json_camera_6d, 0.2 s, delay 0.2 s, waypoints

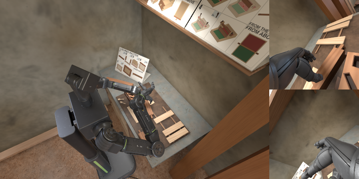R 80 -46 1015, -15 -72 67, 97 3 24, 81, tips 13 -10 103, 18 89 104, 3 90 105, -11 90 102, -24 88 86. L 120 127 1384, 16 63 76, -99 5 16, 50, tips 13 -10 105, 18 -71 106, 3 -74 105, -10 -77 102, -23 -78 91. Base. Camera 1278, -5 -62 -78
{"right": {"position": [0.080, -0.046, 1.015], "rotation": [0.194, -0.690, -0.698, 0.970, 0.026, 0.243], "gripper": 0.081, "thumb": [0.013, -0.010, 0.103], "index": [0.018, 0.089, 0.104], "middle": [0.003, 0.090, 0.105], "ring": [-0.011, 0.090, 0.102], "little": [-0.024, 0.088, 0.086]}, "left": {"position": [0.120, 0.127, 1.384], "rotation": [-0.059, 0.776, -0.628, -0.986, 0.052, 0.158], "gripper": 0.050, "thumb": [0.013, -0.010, 0.105], "index": [0.018, -0.071, 0.106], "middle": [0.003, -0.074, 0.105], "ring": [-0.010, -0.077, 0.102], "little": [-0.023, -0.078, 0.091]}, "base": [0.000, 0.000, 0.000]}

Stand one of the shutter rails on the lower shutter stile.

{"right": {"position": [0.081, -0.046, 1.015], "rotation": [0.193, -0.689, -0.698, 0.970, 0.026, 0.243], "gripper": 0.081, "thumb": [0.013, -0.010, 0.103], "index": [0.018, 0.089, 0.104], "middle": [0.003, 0.090, 0.105], "ring": [-0.011, 0.090, 0.102], "little": [-0.024, 0.088, 0.086]}, "left": {"position": [0.137, 0.149, 1.378], "rotation": [0.225, 0.755, -0.616, -0.967, 0.253, -0.044], "gripper": 0.061, "thumb": [0.013, -0.002, 0.104], "index": [0.018, -0.076, 0.105], "middle": [0.003, -0.076, 0.105], "ring": [-0.010, -0.076, 0.102], "little": [-0.023, -0.079, 0.091]}, "base": [0.000, 0.000, 0.000]}
